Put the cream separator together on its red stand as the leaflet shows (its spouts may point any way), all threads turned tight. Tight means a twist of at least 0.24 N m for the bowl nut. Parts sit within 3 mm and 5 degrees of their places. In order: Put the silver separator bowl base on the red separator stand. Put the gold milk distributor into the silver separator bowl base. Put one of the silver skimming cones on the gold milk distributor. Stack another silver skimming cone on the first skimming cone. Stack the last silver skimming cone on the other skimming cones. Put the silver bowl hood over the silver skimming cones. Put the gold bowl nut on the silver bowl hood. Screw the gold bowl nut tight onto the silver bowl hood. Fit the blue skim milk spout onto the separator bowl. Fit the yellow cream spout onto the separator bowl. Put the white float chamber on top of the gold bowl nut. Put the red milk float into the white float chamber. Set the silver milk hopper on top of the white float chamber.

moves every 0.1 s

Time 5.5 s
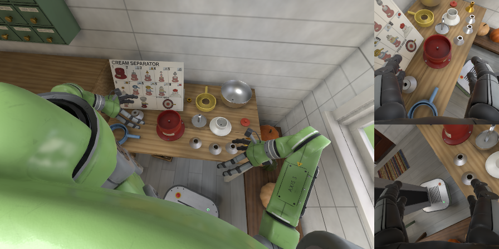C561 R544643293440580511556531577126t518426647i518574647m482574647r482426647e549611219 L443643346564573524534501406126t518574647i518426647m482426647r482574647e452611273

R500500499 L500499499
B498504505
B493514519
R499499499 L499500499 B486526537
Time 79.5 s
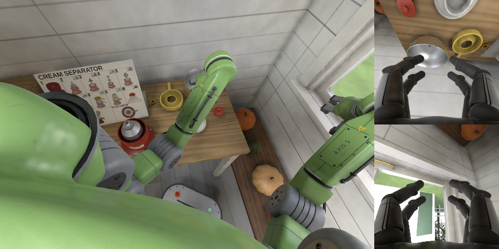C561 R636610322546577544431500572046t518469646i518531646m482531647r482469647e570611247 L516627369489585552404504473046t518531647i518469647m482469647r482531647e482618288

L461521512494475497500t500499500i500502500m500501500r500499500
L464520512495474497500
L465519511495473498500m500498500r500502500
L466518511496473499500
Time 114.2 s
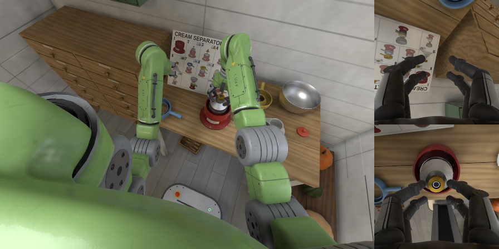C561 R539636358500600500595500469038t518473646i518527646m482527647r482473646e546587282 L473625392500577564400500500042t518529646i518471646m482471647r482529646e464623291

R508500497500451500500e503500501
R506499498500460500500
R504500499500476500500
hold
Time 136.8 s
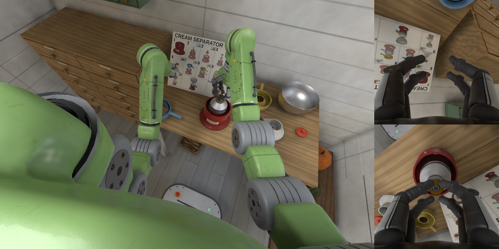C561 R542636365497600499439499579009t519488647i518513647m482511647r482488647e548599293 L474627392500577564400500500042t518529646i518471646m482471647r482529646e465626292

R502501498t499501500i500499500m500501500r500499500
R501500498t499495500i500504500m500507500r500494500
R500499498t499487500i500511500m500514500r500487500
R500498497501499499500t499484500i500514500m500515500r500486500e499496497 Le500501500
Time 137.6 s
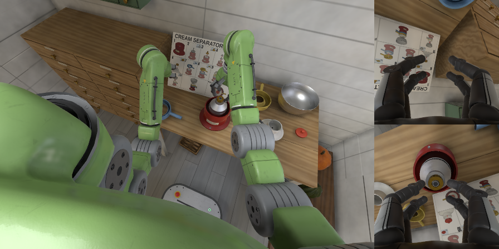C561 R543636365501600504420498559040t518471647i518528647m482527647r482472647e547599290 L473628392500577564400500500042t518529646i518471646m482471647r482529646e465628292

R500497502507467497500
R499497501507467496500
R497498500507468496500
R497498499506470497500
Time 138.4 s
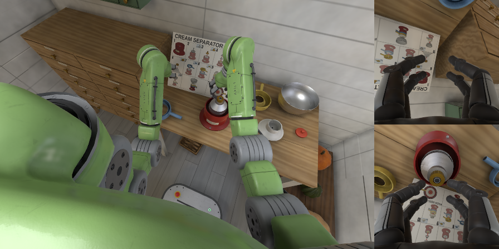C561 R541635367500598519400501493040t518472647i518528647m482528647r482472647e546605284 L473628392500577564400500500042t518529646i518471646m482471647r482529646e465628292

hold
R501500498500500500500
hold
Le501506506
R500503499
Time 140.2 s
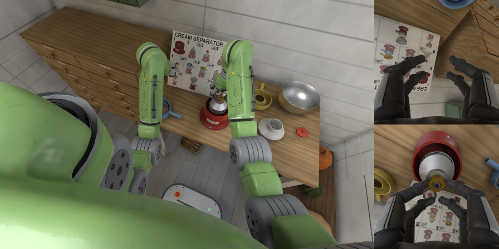C561 R540637366499598519400501493027t519480646i518523647m482506641r482494641e546606284 L473626392500577564400500500042t518529646i518471646m482471647r482529646e465627293

Rt500533481i500450468m500466476r500534476
Rt500535481i500448466m500471480r500529480
Rt500535480i500448467r500529481
hold
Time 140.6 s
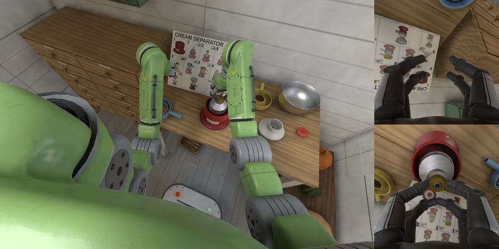C561 R540637366499598519400500493026t519481646i518524647m482505640r482495640e546606284 L473626392500577564400500500042t518529646i518471646m482471647r482529646e465627293

hold
hold
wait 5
R501499499501501499500
R502499499501505499500
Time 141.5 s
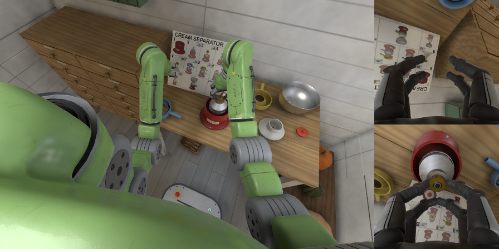C561 R540637366499598520400500494026t519482646i518524647m482505640r482495640e546606284 L473626392500577564400500500042t518529646i518471646m482471647r482529646e465627293

R502500498500509499500
R502500498500512499500
R502500499500513499500
R502500499500513499500t500529485i500453473m500477486r500522486
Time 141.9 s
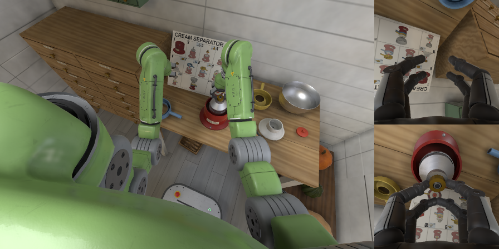C561 R541637367502598519401500511026t518481646i518524647m482505640r482495640e546607284 L473626392500577564400500500042t518529646i518471646m482471647r482529646e465627293

R502500498500512499500t500528486i500455475m500478488r500521488
R501500499500509499500t500531483i500451471m500474484r500525484
R501500499500506499500t500534481i500448466m500470480r500529480
R501500500500505499500m500471479
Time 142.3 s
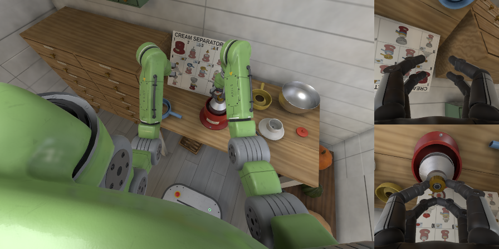C561 R542637366504598519402500522026t518482646i518523647m482505641r482495641e546607284 L473626392500577564400500500042t518529646i518471646m482471647r482529646e465627294

R501500500500505499500
R501500500501505499500
R501500500501505499500
R501500500500505499500
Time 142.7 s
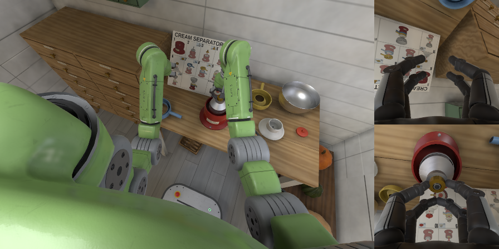C561 R542637366505598518404500527025t517482646i518523647m482505641r482495641e545607285 L473626392500577564400500500042t518529646i518471646m482471647r482529646e465627294

R501500500500505499500
R500500499500499500500
hold
hold
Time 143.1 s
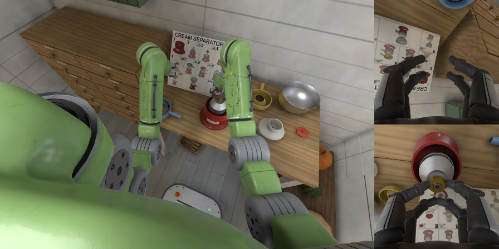C561 R542637366504598518404499527025t518482646i518523647m482505641r482495641e545607284 L473626392500577564400500500042t518529646i518471646m482471647r482529646e465627293

hold
hold
R501499499501505499500
R501499499501509499500
R501500499500511500500
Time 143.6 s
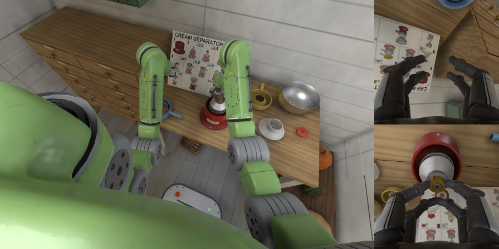C561 R542637366506598518405500532025t517482646i518523647m482505641r482495641e545607284 L473626392500577564400500500042t518529646i518471646m482471647r482529646e465627293

R501500499500511500500
R501499500500508499500
hold
hold
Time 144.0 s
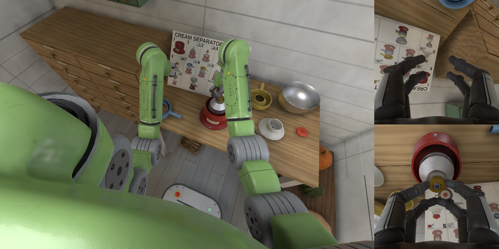C561 R542637366507598517409499541025t517481646i518523647m482505641r482495641e545606285 L473626392500577564400500500042t518529646i518471646m482471647r482529646e465627293

R501499499501505499500
R501499499501508499500
R501500499500510499500
R501500499500510500500t502534481i499449467
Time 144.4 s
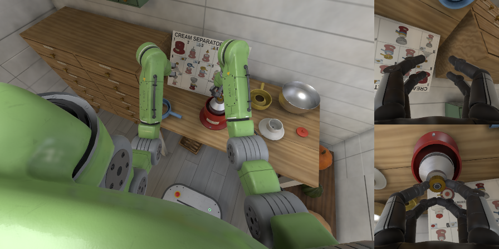C561 R543637366509598517412499548025t517481646i518523647m482505641r482495641e544607285 L473626392500577564400500500042t518529646i518471646m482471647r482529646e465627293

R500500498500507500500i499449467
Ri499449467
R500499499500500500500i498449467
Ri498449467
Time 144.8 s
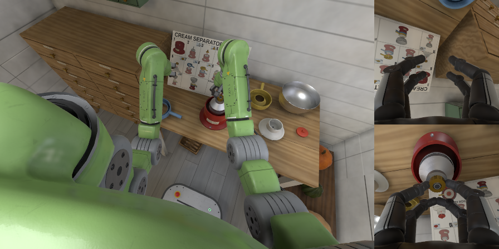C561 R543637366508598517414499551025t517481646i518523647m482505641r482495641e545607285 L473626392500577564400500500042t518529646i518471646m482471647r482529646e465627293

Ri498449467
Ri498449467
Ri498449467
Rt501531483i498452471m500473482r500527482 Lt500501500i500499500m500498500r500502500
Rt501515494i499476491m500487493r500513493 L499506494500497500500t500507500i500493500m500492500r500508500
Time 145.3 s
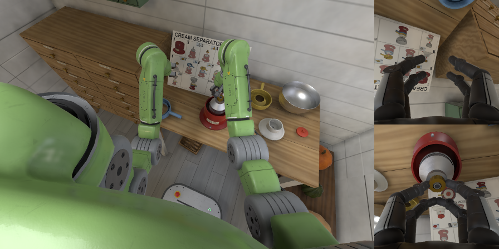C561 R543637365508598517414498550025t517481646i518523647m482505641r482495641e545607285 L473626392500577564400500500043t518530646i518470646m482471647r482529646e465627293

Rt500499500i500501500m500499500r500501500 L498515488500493500500t500512500i500487500m500487500r500513500
Rm500501500r500499500 L498523482499488500500t500517500i500483500m500483500r500517500
Rt500498500i500502500m500501500r500499500 L497527480499484499500t500518500i500481500m500482500r500518500
Rt500499500i500503500m500501500r500499500 L497528479499482499500t500518500i500481500m500481500r500519500
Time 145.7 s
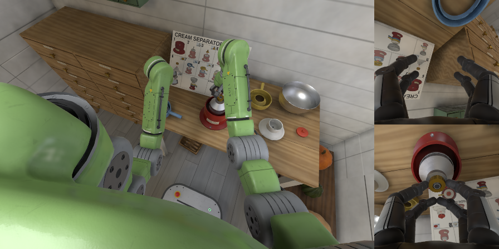C561 R543637366509598517414499551030t517478646i518524647m482507642r482493642e545607285 L472636385489578562402501481081t518549647i518452647m482452647r482548647e465631285

Rt500497500i500504500m500503500r500497500 L497528480498481500500t500518500i500481500m500481500r500519500
Rt501491500i500507500m500515503r500485503 L497527480498481500500t500519500i500481500m500481500r500519500
Rt501490500i500504499m500518504r500482504 L497526481498481500500t500515501i500483500m500483500r500517500
Rt501495500i500502499m500517504r500484504 L497527482498481500500t500509500
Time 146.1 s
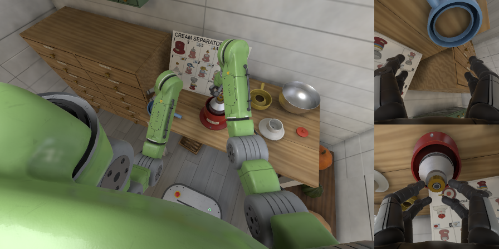C561 R543637366509598517414499552044t518469646i518530647m482520645r482479645e545607285 L470648377473579555411501455126t518571647i518429647m482429647r482571647e465634278

Rt501500500m500511502r500490502 L497528482498481500500t500506500
R501492499i500499500r500494501 L497528482499482499500t500502499i500499500m500499500
R501483498 L497529482499483499500
R503479498 L497526485499486500500
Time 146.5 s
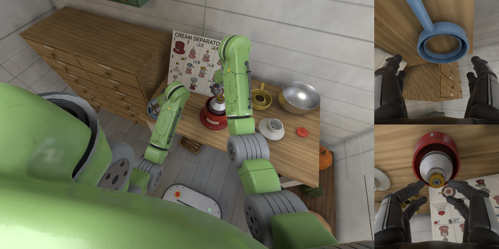C561 R543633365509598517415499552042t519471646i518529647m482528646r482472646e544605285 L468660370461581545425500434126t518574647i518426647m482426647r482574647e465635274

R505483497501500500500 L497523489499490500500
R514490496502500499500 L498514494499494500500
R524497495503500498500 L499506497
R535503493505500497500
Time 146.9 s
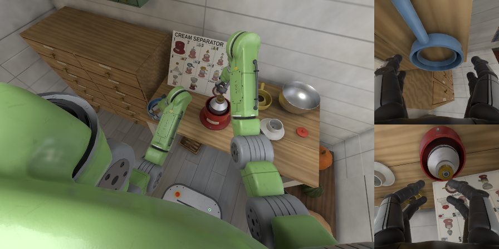C561 R550630364510597520414498552042t519471646i518529647m482528646r482471646e547604284 L467666368458581541430500428126t518574646i518426647m482426647r482574647e465635273

R543508491506501495500
R548511490508501494500 L501498499
R549513490509501494500
R549514490510500493500
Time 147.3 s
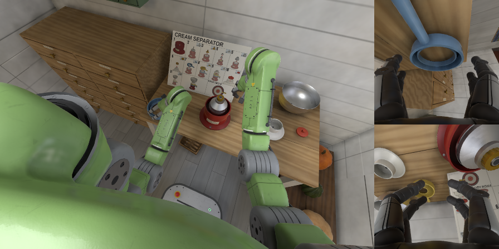C561 R570634361518593531415499552042t519471646i518529647m482528646r482471646e553614276 L467665368458581541430500428126t518574646i518426647m482426647r482574647e465635274

R548514490510500493500
R548515490510501493500
R549516490510501493500
R549516490510501493500
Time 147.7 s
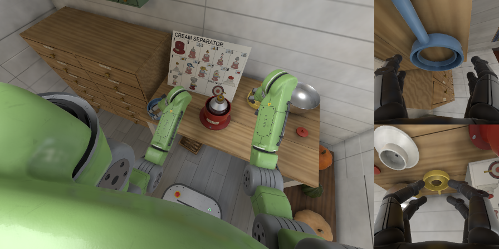C561 R591641358527586544415500553042t519471646i518529647m482528646r482471646e559624266 L467665368458581541430500429126t518574646i518426647m482426647r482574647e465635274

R548516490510501494500
R544514491508501494500
R539513492507500495500
R531510493505500496500
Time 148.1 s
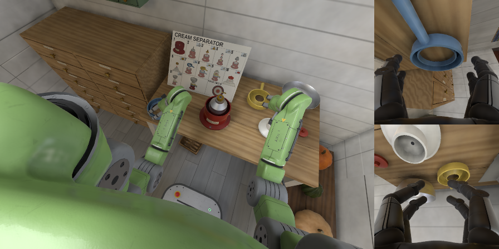C561 R609647355533578553415500553042t519471646i518529647m482528646r482471646e563630258 L467665368458581541430500429126t518574646i518426647m482426647r482574647e465635274

R524508494504501498500
R514504497
R505501498501500499500
R501499499
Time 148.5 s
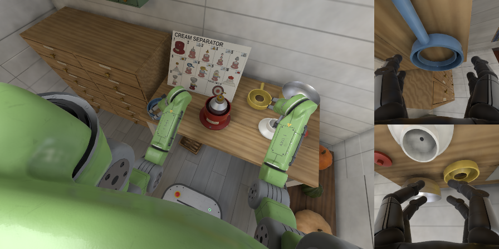C561 R614648354535576554416500554042t519471646i518529647m482528646r482471646e564632255 L467665368458581541430500429126t518574646i518426647m482426647r482574647e465635274

hold
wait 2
R499500500
R498500500
hold
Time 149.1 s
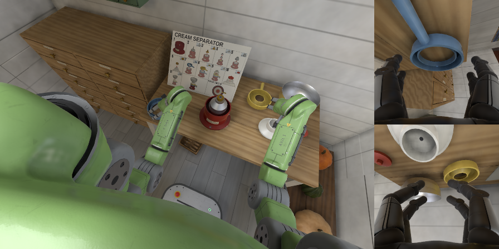C561 R613648354535576554416500554042t519471646i518529647m482528646r482471646e564632255 L467665368458581541430500429126t518574646i518426647m482426647r482574647e465635274

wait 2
Lm500499499r500501499
Lt500506497i500494497m500493497r500507497
Lt500516491i500484491m500483491r500517491
Lt500523484i500476485m500476485r500524485
Lt500522483i500477484m500478484r500522484
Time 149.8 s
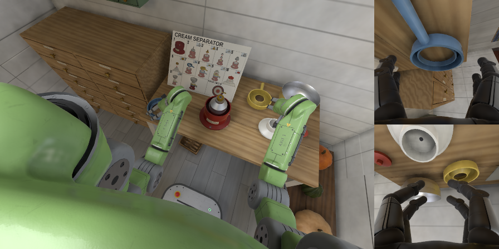C561 R613648354535576554416500554042t519471646i518529647m482528646r482471646e564632255 L467665368458581541430500429126t518588638i518413640m482413640r482587640e465635274

Lt500513488
Li500492494m500492494
Lr500503498
hold
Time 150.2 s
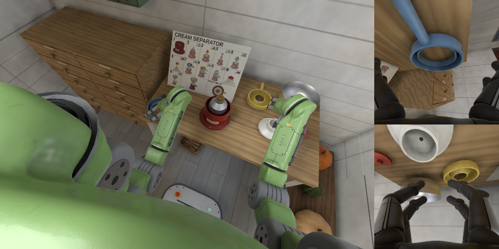C561 R613648354535576554416500554042t519471646i518529647m482528646r482471646e564632255 L467665368458581541430500429126t518600627i518398629m482397628r482600630e465635274

L499502500t500496504i500505503m500505503r500495503
L495508504t500490508i500512507m500512507r500488507
L492514507501499499500t500489510i500513508m500513508r500488508
L490516508t500494505i500505503m500505502r500495503
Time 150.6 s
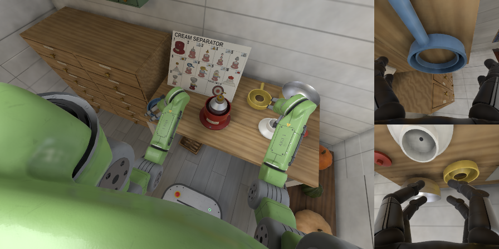C561 R613648354535576554416500554042t519471646i518529647m482528646r482471646e564632255 L465669370458581541431501428126t518591636i518409635m482408635r482591636e465636274

L491517508t500496503i500504503m500504502r500497502
L492515507t500497502i500504502m500503502r500495503
R500499499 L493512505t500499500i500502501m500500501r500499501
Lm500501501
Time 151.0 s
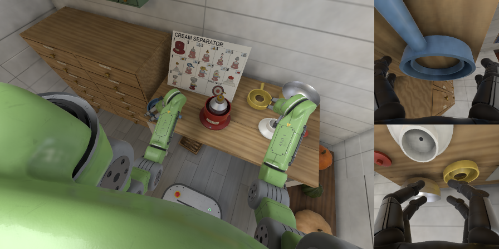C561 R613648354535576554416500554042t519471646i518529647m482528646r482471646e564632255 L462675373458581541431501428126t518588637i518412637m482410637r482588638e464637275

Lt500501500r500501499
hold
L500500499
Lt500496502i500503502m500504503r500496503
Lt500491506i500509506m500510507r500490507
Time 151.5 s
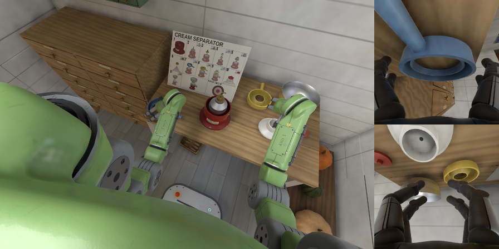C561 R614648354535576554416500554042t519471646i518529647m482528646r482471646e564632255 L462676373458581541431501428126t518588638i518411637m482411637r482588637e464637275

Lt500486509i500511508m500512508r500489508
Li500511507m500513507r500488507
Lt500490504i500511505m500513504r500487504
Lt500492501i500513503m500512502r500486502
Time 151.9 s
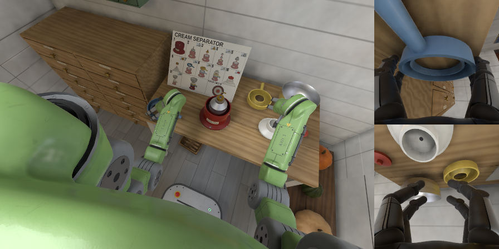C561 R614648354535576554416500554042t519471646i518529647m482528646r482471646e564632255 L462676373458581541431501428126t518575647i518423645m482426646r482575646e464637275

Lt500493500i500511502m500507501r500493501
Lm500501501r500500501
Lt500502500i500510504m500513504r500487504
Lt500492503i500525505m500529505r500470505
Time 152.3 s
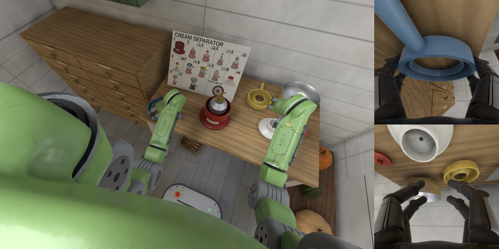C561 R614648354535576554416500554042t519471646i518529647m482528646r482471646e564632255 L462676373458581541431501428125t519572646i518431647m482430646r482571646e464637275

Lt500481505i500539505m500542504r500456504
Lt500478505r500455503
L500496499
L501485499500502501500r500456504
L505473499500505500500
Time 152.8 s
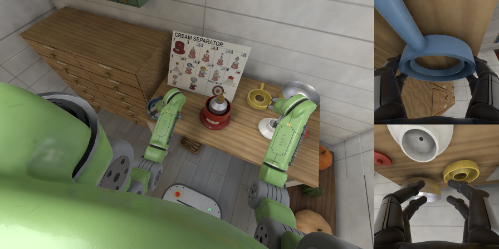C561 R614648354535576554416500554042t519471646i518529647m482528646r482471646e564632255 L462673373458581541430500429122t519571647i518432647m482432647r482570646e464636275

L513462497500510500500
L521458495500514500500
L527459494500517500500
L530461495500519500500
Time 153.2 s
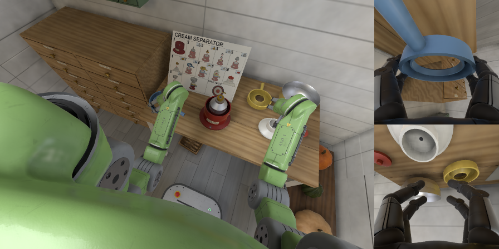C561 R614648354535576554416500554042t519471646i518529647m482528646r482471646e564632255 L470657372467581549418501443122t519571647i518432647m482432647r482570646e465634274

L530465495500519500500
L530468495500519500500e505497504
L530471494500519500500e505497505
L530473495500520500500e505496506
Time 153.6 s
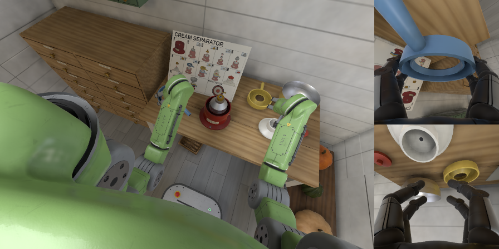C561 R614648354535576554416500554042t519471646i518529647m482528646r482471646e564632255 L483643370481581556405500468122t519571647i518432647m482432647r482570646e466632275

L530475495500520500500e506495506
L531477494500519500500e506495507
L531479494499519500500e507495509
L533480495499520499500
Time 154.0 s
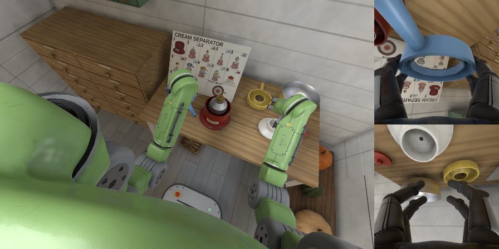C561 R614648354535576554416500554042t519471646i518529647m482528646r482471646e564632255 L497635368497581559400500495122t519571647i518432647m482432647r482570646e469631278

L534482495500520499500
L536484494500519500500
L538486493500519500500
L540490493500519499500
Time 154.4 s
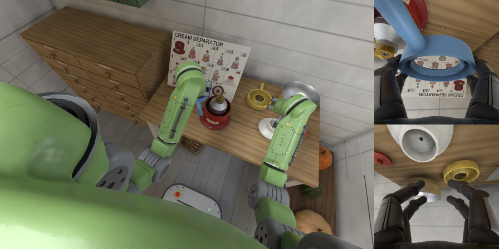C561 R614648354535576554416500554042t519471646i518529647m482528646r482471646e564632255 L512628366513581557403499523122t519571647i518432647m482432647r482570646e472628282

L542493493500519499500
L543496493500518500500
L542499493500516499500
L536503494500513499500
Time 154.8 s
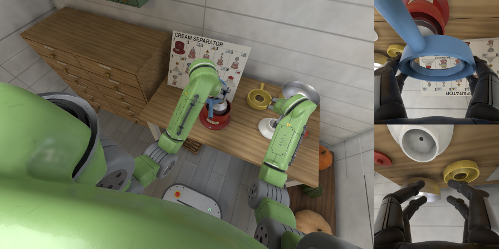C561 R613648354535576554416500554042t519471646i518529647m482528646r482471646e564632255 L531626363528581552412500547122t519571647i518432647m482432647r482570646e477626285

L528505495500510500500
L520505496500507500500
L509503497
L502501498
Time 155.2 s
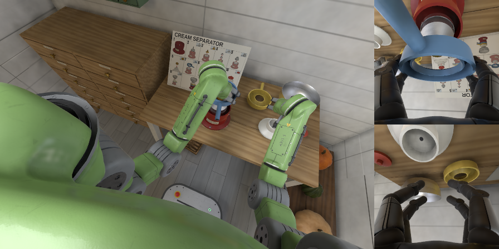C561 R613648354535576554416500554042t519471646i518529647m482528646r482471646e564632255 L540629362533581549417499556122t519571647i518432647m482432647r482570646e480626286

L499500499500500499500
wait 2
Lt499478504i501536503m501538503r501456503
hold
L499499499
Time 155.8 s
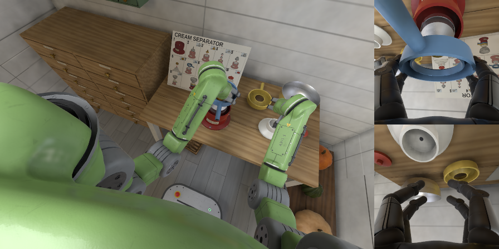C561 R613648354535576554416500554042t519471646i518529647m482528646r482471646e564632255 L540629362533581549417500556122t519570647i518432647m482432647r482570646e480626286

L498499499
hold
hold
hold
L500507500498500500500
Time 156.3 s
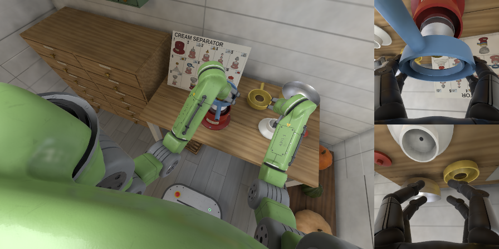C561 R613648354535576554416500554042t519471646i518529647m482528646r482471646e564632255 L540629362533581549417500556122t519570647i518432647m482432647r482570646e480627286

L500516500497500501500
L499524499
L499527499
L499529499
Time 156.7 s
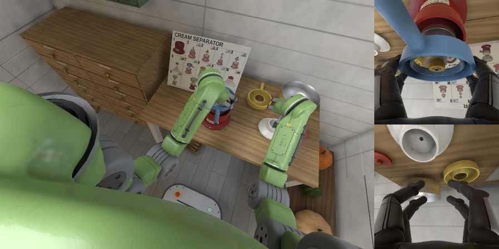C561 R613648354535576554416500554042t519471646i518529647m482528646r482471646e564632255 L540639362532582546417501556122t519570647i518432647m482432647r482570646e478629284

L499527499
L498522498
L499517498
L499513499m501538503r501455503
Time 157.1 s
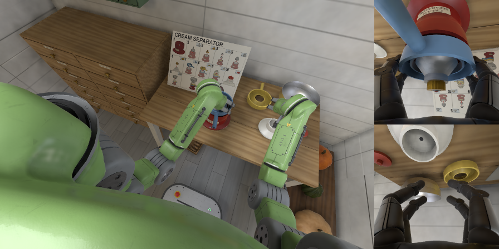C561 R613648354535576554416500554042t519471646i518529647m482528646r482471646e564632255 L540649362532582546417501556122t519570647i518432647m482432647r482570646e475632280

L500511499
L499506499
L499502499
hold
hold
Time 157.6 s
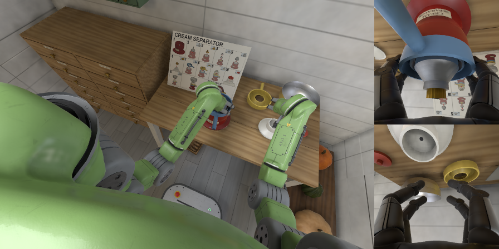C561 R613648354535576554416500554042t519471646i518529647m482528646r482471646e564632255 L540651362533582547417501556122t518570647i518432647m482431647r482570646e474633280

R496503508t500494500i500506499m500507500r500494500 Lt500489503i500518504m500519504r500478505
R492508518499501500500t500489500i500512499m500512500r500488500 Lt500501500i500500501m500500501r500500501
R489512527498501501500t500484500i500517500m500517500r500483500 Li500499500m500499500r500501500
R487515533498501501500t500482500i500519500m500519500r500481500 Lt500502500i500499500m500499500r500501500
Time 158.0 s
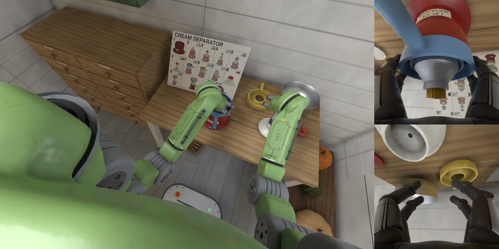C561 R611652361535577553416500554061t519461647i518538646m482538646r482462646e564630260 L539651362532582547417501556126t519572647i518429647m482429646r482572646e474633280

R486518537498502502500t500482500i500519500m500519500r500481500 Lt500502500i500499500m500499500r500501500
R485519538498502502500t500482500i500519500m500519500r500481500 Lt500502500i500498500m500498500r500502500
R486517534t500483500i500519500m500519500r500481500 Lt500508496i500492497m500491497r500508497
R489516528499501501500t500483500i500519500m500519500r500481500 Lt500510495i500487494m500489495r500511495
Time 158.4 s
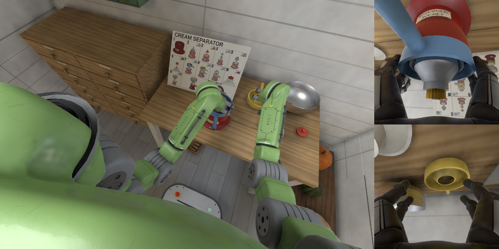C561 R606660376534580549417500556107t519438647i518561647m482561647r482439647e564624272 L539651362532582547417501556126t519575646i518426646m482426646r482575645e474633279

R493515520t500489501 Lt500508495i500490494r500508495
R495512514t500493500i500506500 L500497498i500494496m500495497r500504497
R498507506500500501500r500499500 L498489496i500499499r500501499
L496479494e503498503
